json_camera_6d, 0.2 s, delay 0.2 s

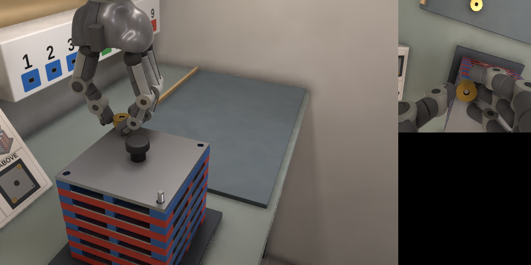R -128 -31 556, -4 86 51, 99 10 -9, 26, tips 0 -23 176, 30 14 176, 0 26 179, -30 15 176. Base. Camera 462, 4 -86 -51
{"arm": {"position": [-0.128, -0.031, 0.556], "rotation": [0.130, -0.500, 0.856, 0.991, 0.101, -0.092], "gripper": 0.026, "thumb": [0.000, -0.023, 0.176], "index": [0.030, 0.014, 0.176], "middle": [0.000, 0.026, 0.179], "ring": [-0.030, 0.015, 0.176]}, "base": [0.000, 0.000, 0.000]}

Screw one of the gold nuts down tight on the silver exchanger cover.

{"arm": {"position": [-0.126, -0.031, 0.556], "rotation": [-0.390, -0.483, 0.784, 0.920, -0.167, 0.354], "gripper": 0.041, "thumb": [0.000, -0.033, 0.176], "index": [0.030, 0.028, 0.178], "middle": [0.000, 0.035, 0.178], "ring": [-0.030, 0.028, 0.178]}, "base": [0.000, 0.000, 0.000]}
